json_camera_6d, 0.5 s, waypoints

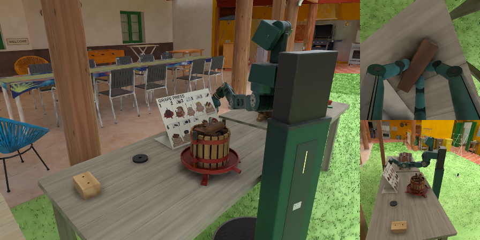R 238 -19 1803, -7 93 36, 96 15 -22, 31, tips 0 -31 153, 16 9 152, -18 11 152. Base. Camera 619, -1 -94 -34
{"arm": {"position": [0.238, -0.019, 1.803], "rotation": [0.257, -0.328, 0.909, 0.964, 0.154, -0.217], "gripper": 0.031, "thumb": [0.000, -0.031, 0.153], "index": [0.016, 0.009, 0.152], "middle": [-0.018, 0.011, 0.152]}, "base": [0.000, 0.000, 0.000]}

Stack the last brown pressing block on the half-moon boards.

{"arm": {"position": [0.237, -0.041, 1.795], "rotation": [0.256, -0.329, 0.909, 0.964, 0.154, -0.216], "gripper": 0.016, "thumb": [0.000, -0.023, 0.150], "index": [0.012, 0.006, 0.151], "middle": [-0.016, 0.008, 0.151]}, "base": [0.000, 0.000, 0.000]}
